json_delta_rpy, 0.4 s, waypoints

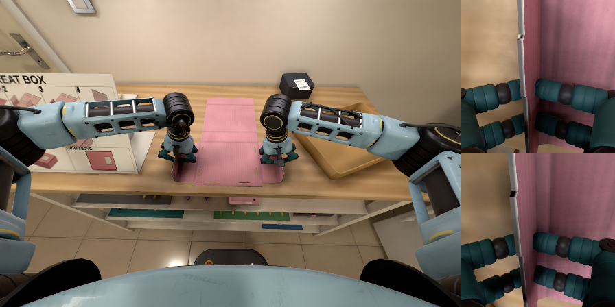R 434 -163 8, 0 -24 -97, 2 97 -24, 0, tips 19 -11 107, 19 2 107, -19 2 106, -19 -11 108. L 439 181 9, 1 24 -97, -1 -97 -24, 0, tips 19 3 106, 19 -10 108, -19 -10 108, -19 3 106. Base. Head 0 54. Camera 125 0 484, 58 0 -81, 0 -100 0

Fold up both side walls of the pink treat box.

{"right": {"position": {"x": -0.2, "y": -4.5, "z": -7.6}, "rotation": {"roll": -7.2, "pitch": 0.2, "yaw": 0.0}, "thumb": {"thumb_x": 0.0, "thumb_y": 8.6, "thumb_z": -6.5}, "index": {"index_x": 0.0, "index_y": -14.4, "index_z": -13.4}, "middle": {"middle_x": 0.0, "middle_y": -13.0, "middle_z": -10.7}, "ring": {"ring_x": 0.0, "ring_y": 16.5, "ring_z": -13.7}}, "left": {"position": {"x": 0.9, "y": 4.4, "z": -7.8}, "rotation": {"roll": 7.1, "pitch": 0.1, "yaw": 0.0}, "thumb": {"thumb_x": 0.0, "thumb_y": -8.5, "thumb_z": -6.7}, "index": {"index_x": 0.0, "index_y": 15.2, "index_z": -13.1}, "middle": {"middle_x": 0.0, "middle_y": 15.0, "middle_z": -13.0}, "ring": {"ring_x": 0.0, "ring_y": -12.9, "ring_z": -10.9}}, "base": {"forward": -0.1, "left": -0.1, "turn_left": 0.0}}
